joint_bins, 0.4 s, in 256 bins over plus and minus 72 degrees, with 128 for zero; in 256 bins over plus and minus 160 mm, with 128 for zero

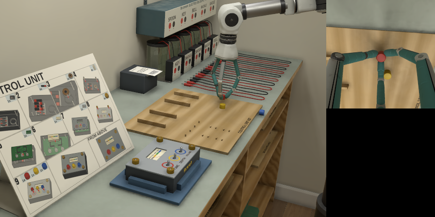R joints 57 67 -72 93 -104 78 52, 478 -373 35, 0 0 -100, -90 45 0, 15, tips 0 -13 199, 13 7 199, -12 8 199. Torso joints 458. Base. Camera 45 1179 616, 37 -85 -37, -91 -41 5

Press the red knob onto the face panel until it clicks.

133 114 129 142 123 141 154 1 128 128 128 128 128 128 128 128 128 128 128 128 128
